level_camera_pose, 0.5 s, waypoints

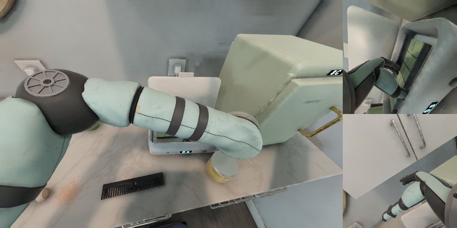R 51 -49 235, -87 27 42, 45 6 89, 81, tips 13 -10 103, 18 89 104, 3 90 105. L 65 334 234, -45 89 7, 6 11 -99, 56, tips 13 -5 105, 17 -73 105, 4 -74 105. Camera 385, 4 73 68, 100 -6 0
R513488309413527542545506589081t500500500i500500500m500500500 L516583308455589507506511401056t500500500i500500500m500500500

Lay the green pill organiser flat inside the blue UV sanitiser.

L516574308456590507506510401056
